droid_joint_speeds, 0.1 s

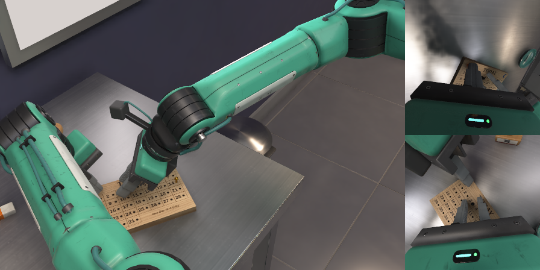R joints 81 11 -94 76 -122 55 -135, 734 80 33, 49 28 -83, 50 -87 0, 22. L joints 79 14 -80 39 102 -82 7, 781 113 30, -10 -40 -91, -24 -88 41, 0. Torso joints 618. Camera 314 474 669, 39 -62 -68, -85 -53 0

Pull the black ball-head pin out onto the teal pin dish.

[0.00, 0.00, 0.00, 0.00, 0.00, 0.00, 0.00, 1.00, 0.00, 0.00, 0.00, 0.00, 0.00, 0.00, 0.00, 0.99, 0.000]
